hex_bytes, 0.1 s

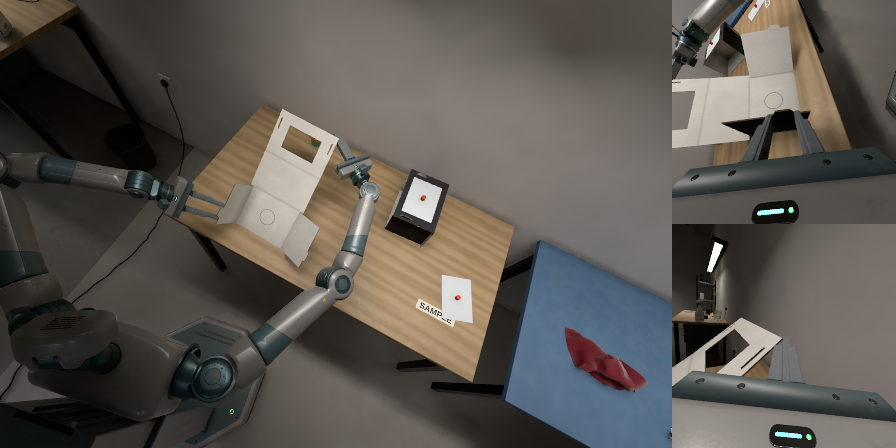R 111 926 811, -46 -10 88, 89 0 46, 0. L -310 1057 539, 76 64 4, -41 54 -74, 39. Base. Camera 1214, 10 90 43, 99 -11 0

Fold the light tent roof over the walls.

8287A47D782F8197EAFFF7ED7A881E7817F97ACC2C800800800
